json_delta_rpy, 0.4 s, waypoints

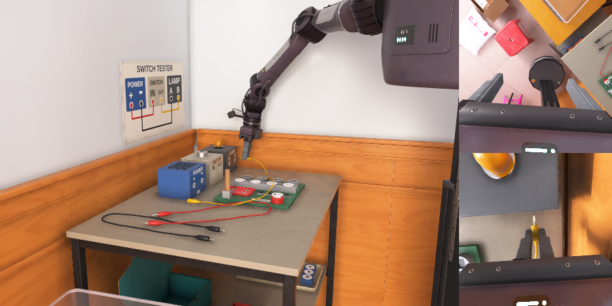R 200 -773 61, 13 -12 -98, -65 -76 1, 11. L 487 202 523, 0 0 -100, 0 -100 0, 110. Base. Camera 814 724 413, -34 -92 -21, -94 34 0

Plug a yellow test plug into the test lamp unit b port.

{"right": {"position": {"x": -0.3, "y": -0.7, "z": -7.3}, "rotation": {"roll": -0.2, "pitch": -0.1, "yaw": -0.1}, "grip": 0.00}, "left": {"position": {"x": -0.2, "y": -0.1, "z": 0.1}}, "base": {"forward": 0.1, "left": 0.1, "turn_left": 0.0}}
